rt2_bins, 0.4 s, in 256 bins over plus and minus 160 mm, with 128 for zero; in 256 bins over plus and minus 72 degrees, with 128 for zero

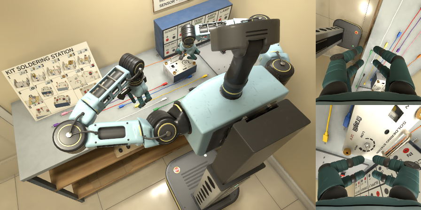R 534 -146 111, 27 -21 -94, 80 58 10, 14, tips 19 -15 109, 19 15 109, -19 15 109, -19 -15 109. L 295 240 221, 0 0 -100, 94 34 0, 21, tips 18 18 131, 19 -19 131, -19 -19 131, -19 19 131. Base. Camera -211 353 963, 51 -20 -84, -43 -90 -5

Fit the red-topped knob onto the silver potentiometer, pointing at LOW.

0 128 128 135 128 128 128 223 128 128 128 128 128 128 128 128 128 128 128 128 128 128 128 128 128 128 206 128 128 128 128 128 128 128 128 128 128 128 128 128 128 128
